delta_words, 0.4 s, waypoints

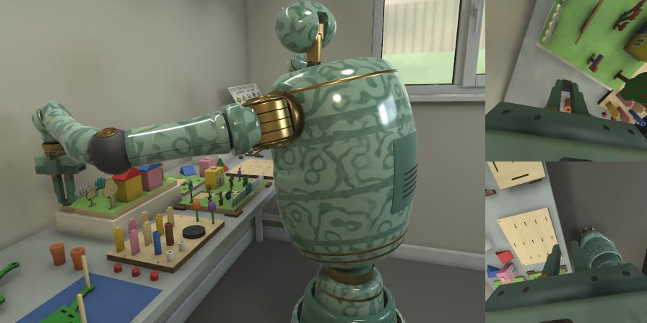R 221 213 1483, 0 100 1, 92 0 -38, 22. L -479 314 901, -1 100 0, 100 1 -10, 17. Base. Camera 420, -1 25 97, 100 5 0

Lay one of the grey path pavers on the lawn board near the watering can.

R right 0 L right 56 up 83 away 40 cw 3 tipright 1 close 8 B500500500
